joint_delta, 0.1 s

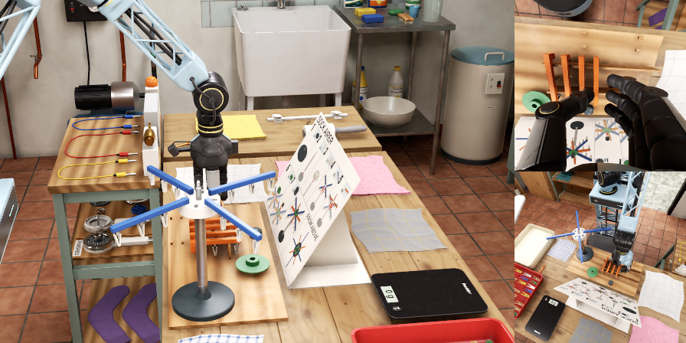R joints -47 36 -29 109 30 41 -88, 625 281 915, 0 5 -100, 2 100 5, 19, tips 0 -22 176, 30 20 177, 0 20 178, -30 20 178. Torso joints 492. Camera 499 -1281 1714, 14 90 -42, 99 -15 0

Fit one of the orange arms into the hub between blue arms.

R506513507508519478470499t500500500i500500500m500500500r500500500
